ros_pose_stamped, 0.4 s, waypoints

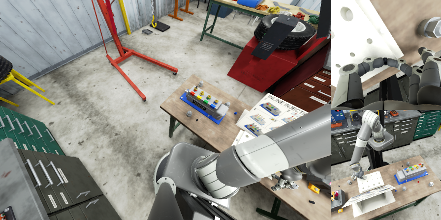R 240 -425 32, -4 -2 -100, -85 -52 5, 6, tips 0 -17 159, 30 94 176, 0 12 161, -30 94 176. Base. Camera 3 179 820, 46 17 -87, 35 -94 0
pose: {position: {x: 0.2401, y: -0.4251, z: 0.0318}, orientation: {x: 0.871, y: -0.491, z: -0.011, w: 0.020}}
gripper: {position: 0.0062}
thumb: {thumb_x: 0.0000, thumb_y: -0.0172, thumb_z: 0.1585}
index: {index_x: 0.0303, index_y: 0.0942, index_z: 0.1761}
middle: {middle_x: 0.0000, middle_y: 0.0124, middle_z: 0.1611}
ring: {ring_x: -0.0303, ring_y: 0.0944, ring_z: 0.1761}
base: {forward: 0.0000, left: 0.0000, turn_left: 0.000}

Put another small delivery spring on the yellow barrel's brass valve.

pose: {position: {x: 0.2322, y: -0.4296, z: 0.0367}, orientation: {x: 0.870, y: -0.492, z: -0.011, w: 0.019}}
gripper: {position: 0.0000}
thumb: {thumb_x: 0.0000, thumb_y: 0.0007, thumb_z: 0.1455}
index: {index_x: 0.0303, index_y: 0.0951, index_z: 0.1761}
middle: {middle_x: 0.0000, middle_y: -0.0148, middle_z: 0.1400}
ring: {ring_x: -0.0303, ring_y: 0.0943, ring_z: 0.1762}
